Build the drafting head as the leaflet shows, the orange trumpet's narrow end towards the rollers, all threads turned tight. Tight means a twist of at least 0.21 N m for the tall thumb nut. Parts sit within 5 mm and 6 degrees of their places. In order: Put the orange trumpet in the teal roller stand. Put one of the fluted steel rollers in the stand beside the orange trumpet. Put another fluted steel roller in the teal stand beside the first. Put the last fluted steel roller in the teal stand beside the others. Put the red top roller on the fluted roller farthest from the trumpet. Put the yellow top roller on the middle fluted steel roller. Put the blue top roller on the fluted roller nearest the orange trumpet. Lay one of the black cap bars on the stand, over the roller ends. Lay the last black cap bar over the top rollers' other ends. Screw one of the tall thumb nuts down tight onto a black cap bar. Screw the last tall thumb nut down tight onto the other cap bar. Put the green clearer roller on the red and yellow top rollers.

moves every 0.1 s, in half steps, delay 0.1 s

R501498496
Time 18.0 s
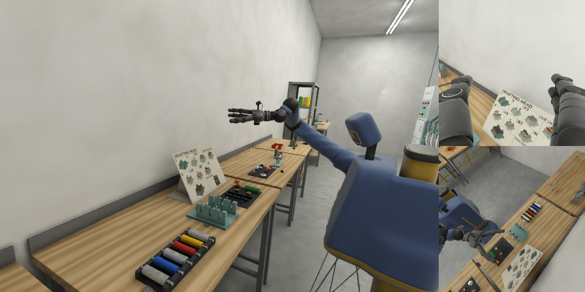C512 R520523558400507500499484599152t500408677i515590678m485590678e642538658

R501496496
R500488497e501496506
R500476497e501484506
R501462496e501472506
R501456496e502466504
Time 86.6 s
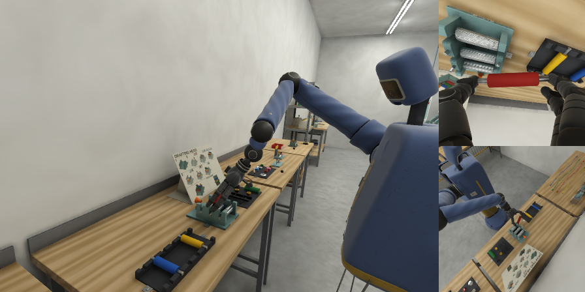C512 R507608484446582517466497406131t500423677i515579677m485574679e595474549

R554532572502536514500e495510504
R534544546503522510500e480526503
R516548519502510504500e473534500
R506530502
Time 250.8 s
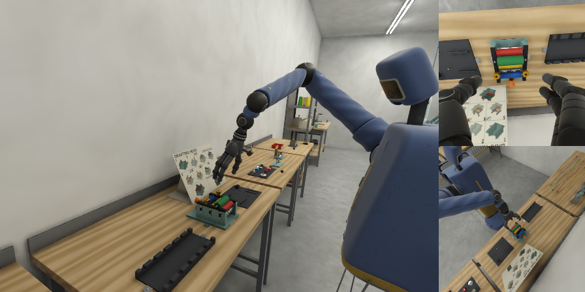C512 R514586499475596510442493419120t500428677i515571678m485570679e613462556

done
